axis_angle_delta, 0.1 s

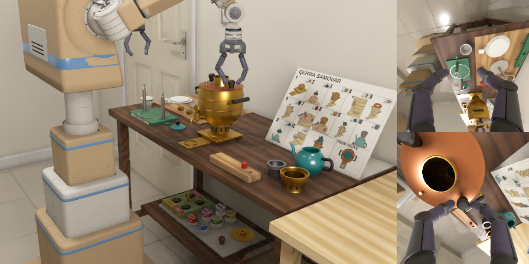R 462 -294 1022, 0 0 -100, 74 -68 0, 30, tips 0 -24 146, 0 23 147. L 428 339 1030, -2 -25 -97, 99 -12 1, 56, tips 0 37 146, 0 -36 147. Base. Camera -539 -1492 1392, 55 76 -34, 82 -58 1

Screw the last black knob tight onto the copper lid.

right position: 0.0 0.0 0.0; rotation: 0.19 -0.28 -0.94 0.1; gripper: 2.2; thumb: 0.0 0.4 0.0; index: 0.0 -0.5 0.0
left position: 0.0 0.0 0.0; gripper: 5.6; thumb: 0.0 0.0 0.0; index: 0.0 0.0 0.0
base: 0.0 0.0 0.0
